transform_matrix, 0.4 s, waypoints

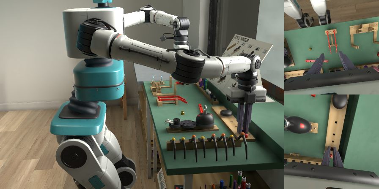R 580 -192 27, 0 0 -100, 100 2 0, 11. L 410 192 137, 0 0 -100, -2 100 0, 64. Base. Camera 161 -1146 497, 4 95 -31, 100 -5 -2
right matrix: -0.018 1.000 -0.001 0.580 1.000 0.018 -0.004 -0.192 -0.004 -0.001 -1.000 0.027; gripper: 0.011
left matrix: -1.000 -0.019 0.000 0.410 -0.019 1.000 0.002 0.192 0.000 0.002 -1.000 0.137; gripper: 0.064
base: 0.000 0.000 0.000

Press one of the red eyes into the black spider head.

right matrix: -0.025 1.000 0.001 0.580 1.000 0.025 -0.004 -0.192 -0.004 0.001 -1.000 0.041; gripper: 0.000
left matrix: -1.000 -0.013 0.000 0.410 -0.013 1.000 0.004 0.192 0.000 0.004 -1.000 0.138
base: 0.000 0.000 0.001
